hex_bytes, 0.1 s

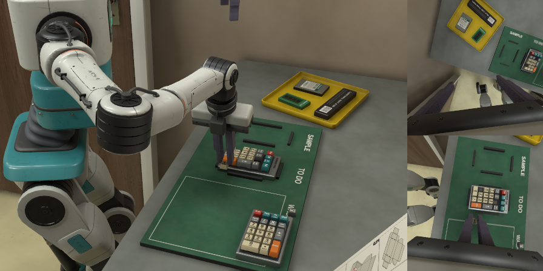R 57 704 1027, 8 97 24, 95 0 -32, 14. L 77 480 1459, 0 100 0, 15 0 -99, 128. Base. Camera 1580, 0 53 85, 100 -1 0

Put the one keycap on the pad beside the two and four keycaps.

88C7FF82476C7F9A16F02800800800800800800000800800800
